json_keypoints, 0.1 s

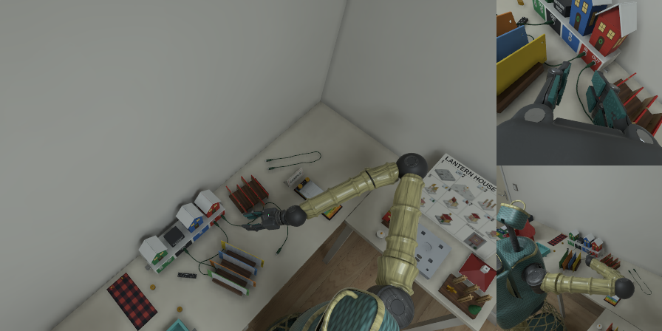R 635 -45 112, 53 64 -55, 78 -63 1, 40. Camera 165 253 1568, 42 -27 -87, -53 -85 0
{"arm": {"points": [571.8, -122.6, 178.0, 611.9, -26.4, 111.4, 658.4, -64.1, 111.9]}}

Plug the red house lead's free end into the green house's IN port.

{"arm": {"points": [567.9, -144.1, 178.9, 591.8, -43.2, 111.4, 643.6, -73.2, 111.5]}}
